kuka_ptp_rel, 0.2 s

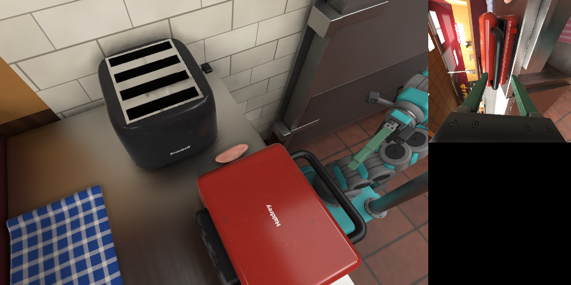R joints 14 -19 13 29 2 17 -102, 273 42 1003, 92 25 -30, -31 0 -95, 52. Torso joints 198. Camera 666 140 1528, -19 -47 -86, -91 41 -3

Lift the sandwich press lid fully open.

PTP_REL {A1 -1.11, A2 0.32, A3 -0.87, A4 0.16, A5 1.02, A6 -0.58, A7 -0.52}
GRIP(35.0)
